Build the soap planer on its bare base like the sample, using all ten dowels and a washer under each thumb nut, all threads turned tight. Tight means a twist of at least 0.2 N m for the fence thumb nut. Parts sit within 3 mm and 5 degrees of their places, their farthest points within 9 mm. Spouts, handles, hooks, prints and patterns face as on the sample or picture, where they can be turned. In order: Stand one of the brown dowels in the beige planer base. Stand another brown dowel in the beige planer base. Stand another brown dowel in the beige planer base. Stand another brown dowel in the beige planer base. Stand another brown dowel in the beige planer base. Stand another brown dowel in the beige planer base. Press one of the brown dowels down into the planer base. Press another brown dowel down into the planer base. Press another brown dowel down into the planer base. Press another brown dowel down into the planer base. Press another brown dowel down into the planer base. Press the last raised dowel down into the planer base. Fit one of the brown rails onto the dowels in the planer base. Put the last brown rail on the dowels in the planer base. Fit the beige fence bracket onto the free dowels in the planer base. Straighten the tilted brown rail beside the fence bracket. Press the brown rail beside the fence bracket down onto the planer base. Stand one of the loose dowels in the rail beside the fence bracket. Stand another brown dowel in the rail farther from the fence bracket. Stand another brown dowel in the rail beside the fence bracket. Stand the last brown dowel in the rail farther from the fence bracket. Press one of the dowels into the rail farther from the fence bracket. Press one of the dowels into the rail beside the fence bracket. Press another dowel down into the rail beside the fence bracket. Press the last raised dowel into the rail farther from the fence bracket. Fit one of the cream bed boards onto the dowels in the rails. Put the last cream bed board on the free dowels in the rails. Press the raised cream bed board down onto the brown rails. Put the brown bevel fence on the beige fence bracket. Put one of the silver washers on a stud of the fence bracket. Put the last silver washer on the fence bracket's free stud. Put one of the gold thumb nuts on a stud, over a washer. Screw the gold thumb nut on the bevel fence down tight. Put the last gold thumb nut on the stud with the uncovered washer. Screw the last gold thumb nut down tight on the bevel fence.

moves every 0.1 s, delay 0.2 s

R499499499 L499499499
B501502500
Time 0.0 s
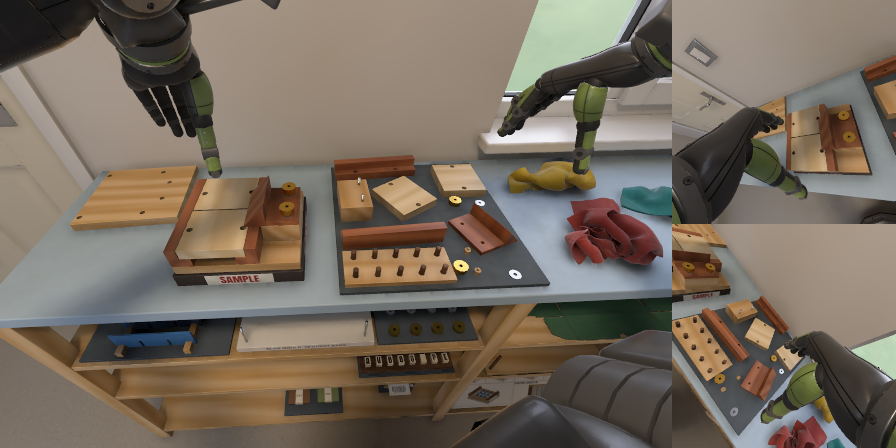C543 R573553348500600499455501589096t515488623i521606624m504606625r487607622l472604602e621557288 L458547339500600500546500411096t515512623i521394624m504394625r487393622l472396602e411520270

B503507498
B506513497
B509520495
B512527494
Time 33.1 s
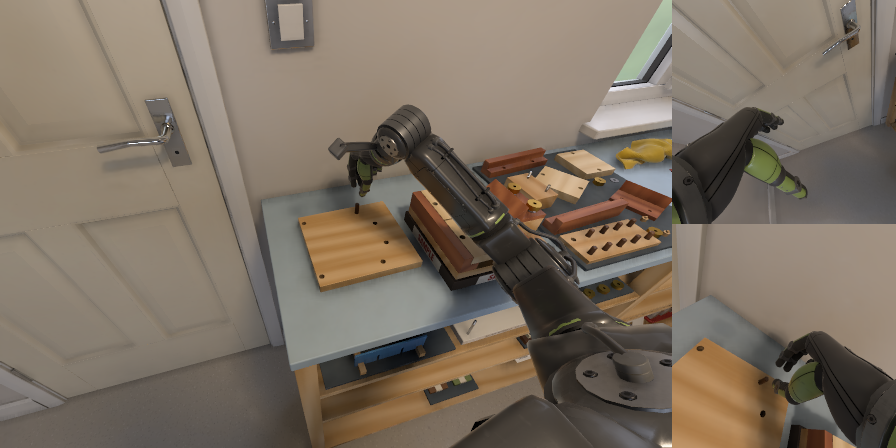C543 R514603389496600507471492595018t515530624i524563625m506564625r490540566l479539560e576593321 L376547295500600501546500411096t515512623i521394624m504394625r487393622l472396602e372539209

hold
hold
Re504495502
Re513484504
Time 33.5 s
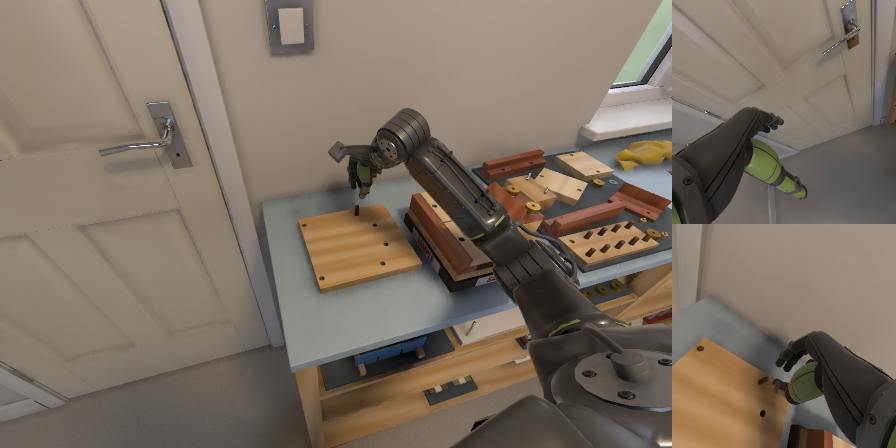C543 R514603389496600507471492595018t515530624i524563625m506564625r490540566l479539560e576593321 L376548295500600501546500411096t515512623i521394624m504394625r487393622l472396602e372539209

Re518476505
Re518474504
Re515474504
R500499499e513475503
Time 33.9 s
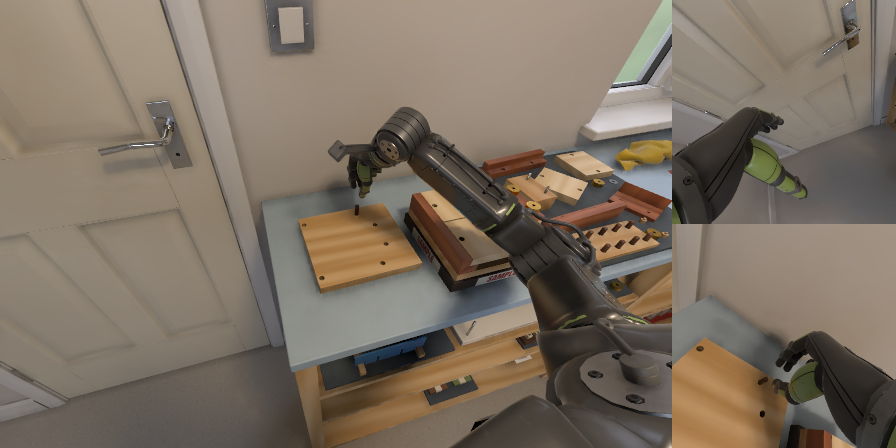C543 R514603389497600507471492595018t515530624i524563625m506564625r490540566l479539560e583584323 L376547295500600500546500411096t515512623i521394624m504394625r487393622l472396602e372539209

Re511476503
Re511476502
Re509476502
Re506479502
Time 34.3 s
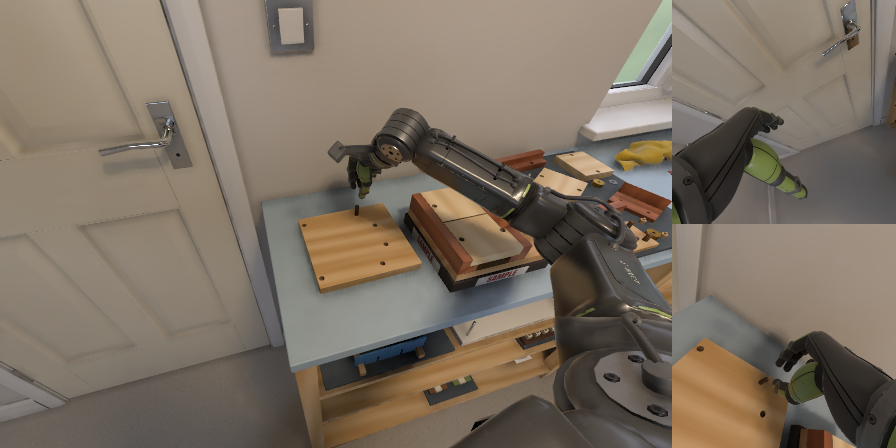C543 R514603389497600507471492595018t515530624i524563625m506564625r490540566l479539560e588573324 L376547295500600500546500411096t515512623i521394624m504394625r487393622l472396602e372539209

Re504480502
Re505479501
Re504479501
Re501481502
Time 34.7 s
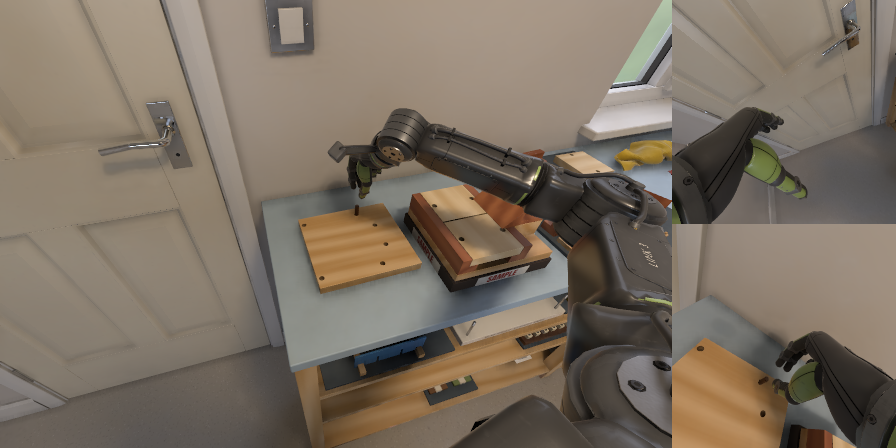C543 R514603389497600507471492595018t515530624i524563625m506564625r490540566l479539560e590564325 L376547295500600500546500411096t515512623i521394624m504394625r487393622l472396602e372539209

R501499499
hold
hold
hold
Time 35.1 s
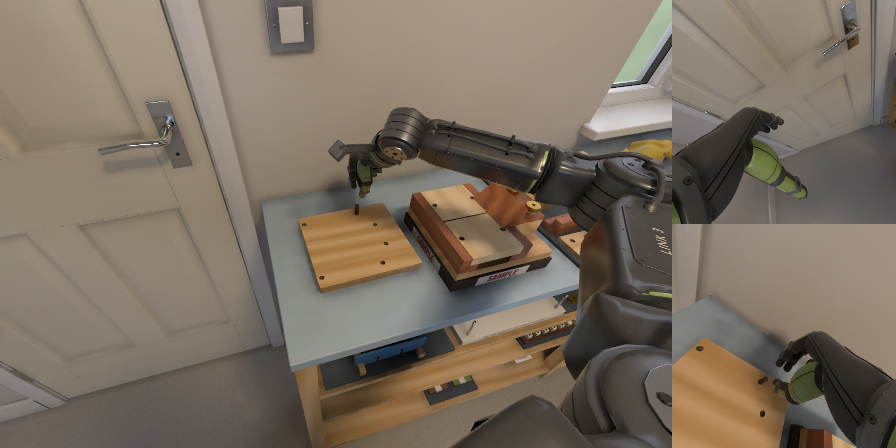C543 R514603389497600507471492595018t515530624i524563625m506564625r490540566l479539560e591559325 L376547295500600500546500411096t515512623i521394624m504394625r487393622l472396602e372539209

R500491499
R500482499
R500473499
R500469499
R500465499e498487502
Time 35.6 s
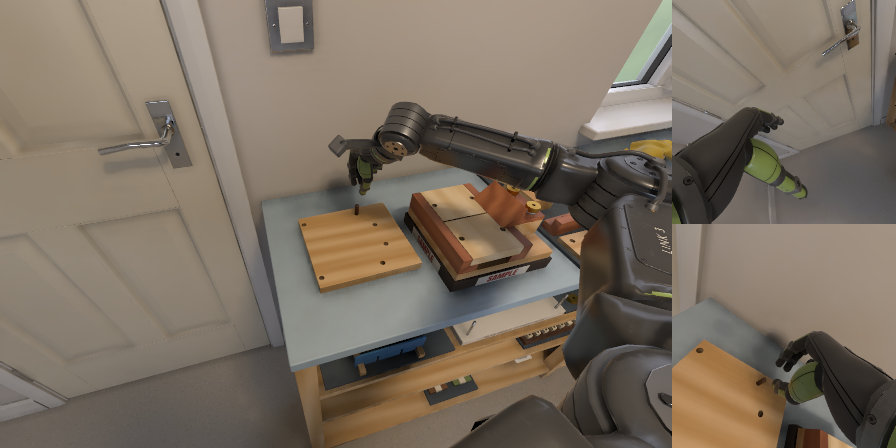C543 R514596389496600507471492595018t515530624i524563625m506564625r490540566l479539560e591557325 L376547295500600500546500411096t515512623i521394624m504394625r487393622l472396602e372539209

R501466499e497486503
R501475499
R501487499
R501496500
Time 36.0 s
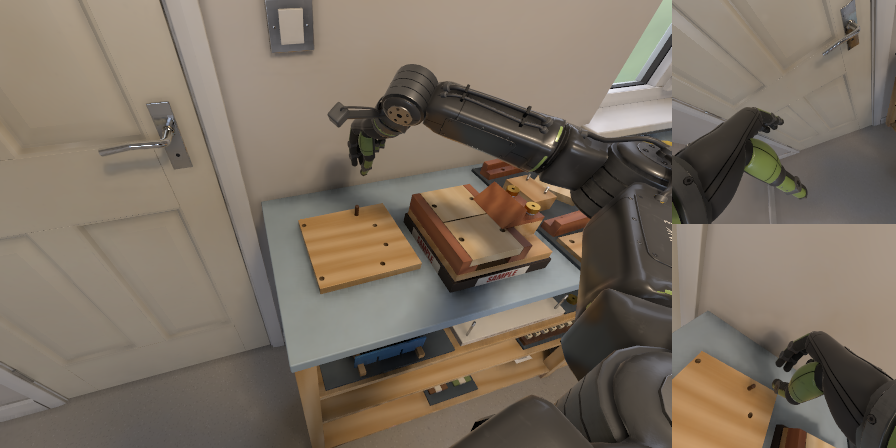C543 R514584389497600507470492595018t515530624i524563625m506564625r490540566l479539560e590553326 L376547295500600500546500411096t515512623i521394624m504394625r487393622l472396602e372539209

R500502500
R500503499
hold
hold
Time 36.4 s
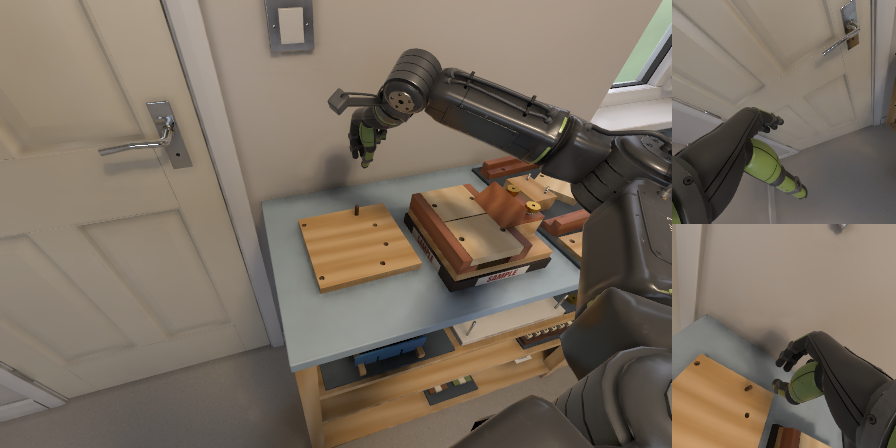C543 R514584389497600507471492595018t515530624i524563625m506564625r490540566l479539560e590553326 L376547295500600500546500411096t515512623i521394624m504394625r487393622l472396602e372539209

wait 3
R501500499
hold
R501499499
hold
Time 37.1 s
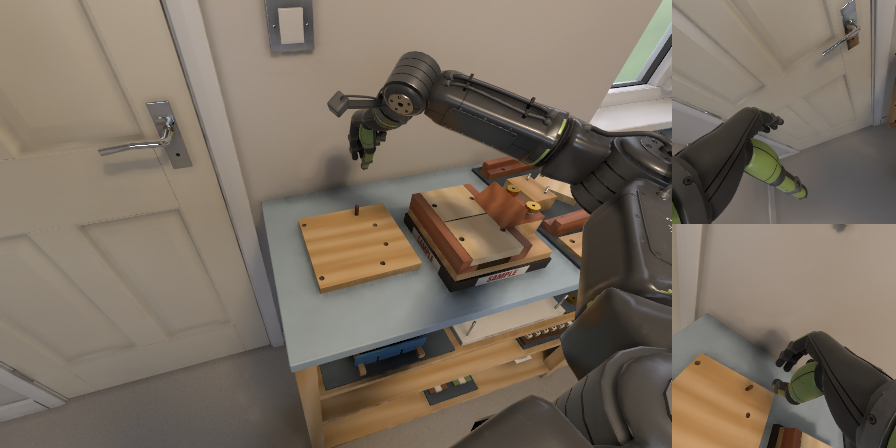C543 R514584389497600507471492595018t515530624i524563625m506564625r490540566l479539560e590553326 L376547295500600500546500411096t515512623i521394624m504394625r487393622l472396602e372539209

hold
B500499496
B500497484
B500494467
B500491451
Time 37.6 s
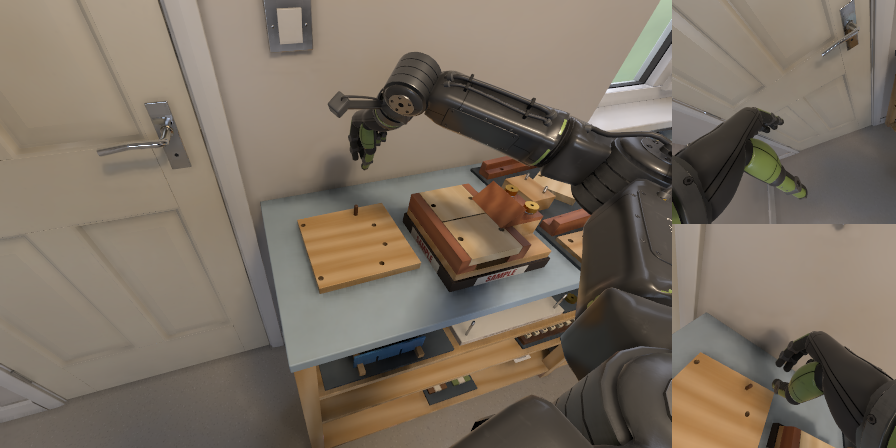C543 R514584389497600507470492595018t515530624i524563625m506564625r490540566l479539560e590553326 L376547295500600501546500411096t515512623i521394624m504394625r487393622l472396602e372539210

B500489440
B500487434
B500487435
B500489440
